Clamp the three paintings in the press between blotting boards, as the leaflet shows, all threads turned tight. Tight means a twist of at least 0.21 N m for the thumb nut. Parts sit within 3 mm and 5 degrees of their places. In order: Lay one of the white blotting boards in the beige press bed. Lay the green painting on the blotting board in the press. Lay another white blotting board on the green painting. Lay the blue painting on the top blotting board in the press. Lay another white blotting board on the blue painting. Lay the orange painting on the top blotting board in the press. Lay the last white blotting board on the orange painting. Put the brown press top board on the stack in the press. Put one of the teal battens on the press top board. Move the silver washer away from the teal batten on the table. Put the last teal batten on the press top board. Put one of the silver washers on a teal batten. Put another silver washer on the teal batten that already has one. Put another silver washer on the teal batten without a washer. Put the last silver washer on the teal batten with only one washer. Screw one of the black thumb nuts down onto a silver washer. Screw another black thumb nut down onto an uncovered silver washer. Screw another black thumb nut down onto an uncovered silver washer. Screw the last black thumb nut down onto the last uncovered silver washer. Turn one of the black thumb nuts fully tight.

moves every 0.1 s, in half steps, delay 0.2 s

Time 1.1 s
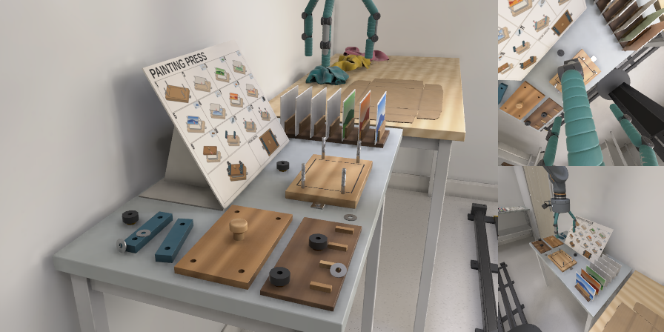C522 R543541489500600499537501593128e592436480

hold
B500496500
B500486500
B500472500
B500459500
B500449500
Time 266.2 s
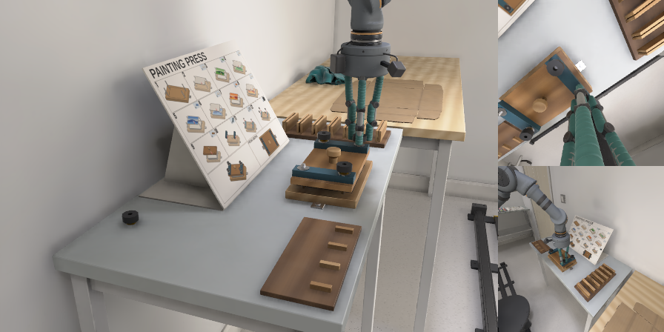C522 R561584498500600499548501588026e585472460

R500500500500620500500
R500500500500618500500
R502500500502618500500
R502500500502620500500
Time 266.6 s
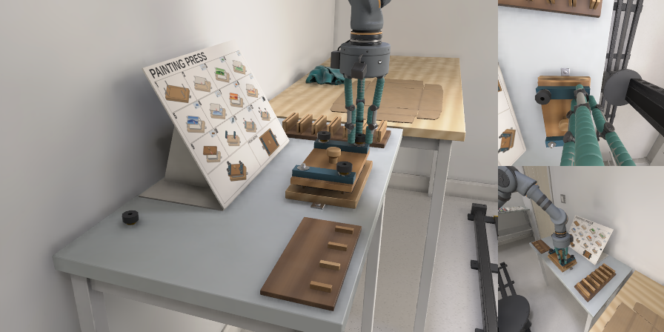C522 R561584498500600499598500518026e583473458

R502500500500620500500
R502500500500620500500
R502500500502620500500
R502500500502618500500
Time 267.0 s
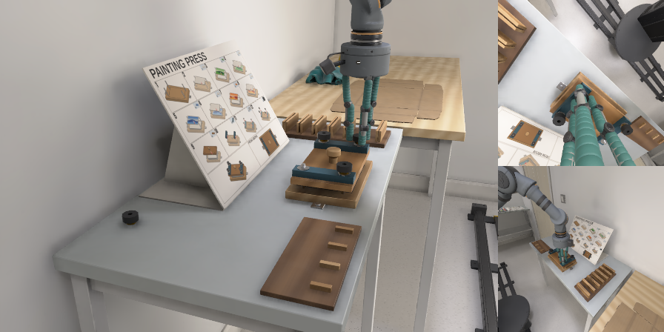C522 R561584498499600499583500444026e583474457

R502500498500618500500
R502500498500620500500
R502500498500620500500
R502500498500620500500
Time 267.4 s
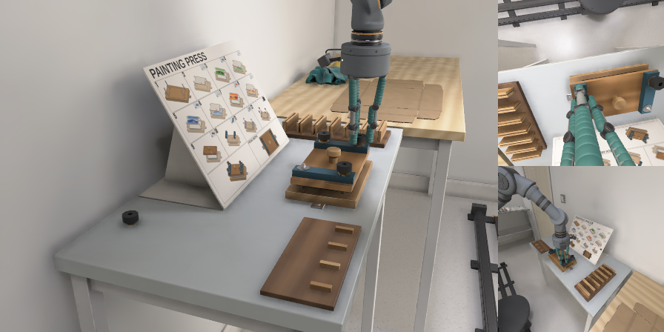C522 R561585498499600499499499400026e581476455

R502500498500620500500
R502500498500618500500
R502500498500610500500
R502500498500570500500
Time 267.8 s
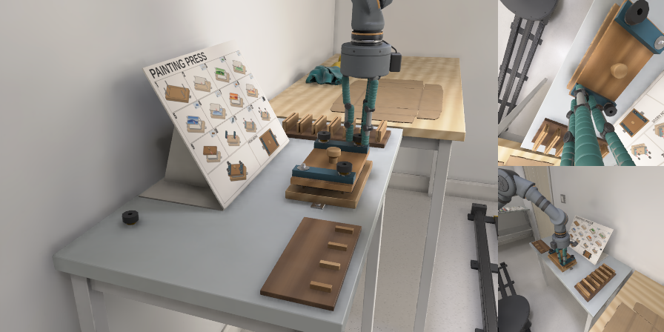C522 R561585498499600500422499437026e581477453

R502500498500526500500
hold
R502500498500500500500
hold
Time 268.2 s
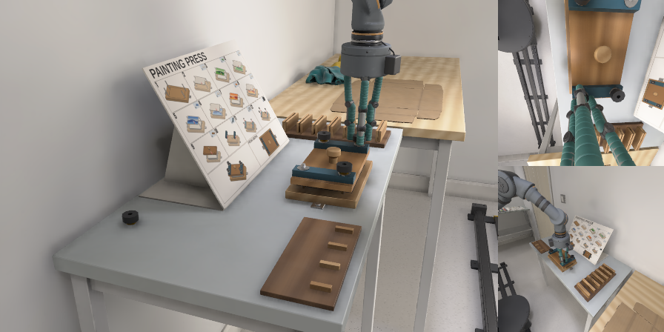C522 R561585498499600500406499465026e580478452

R500500500
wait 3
R500500498500450500510
R500500498500402500507
R502500498500382500500
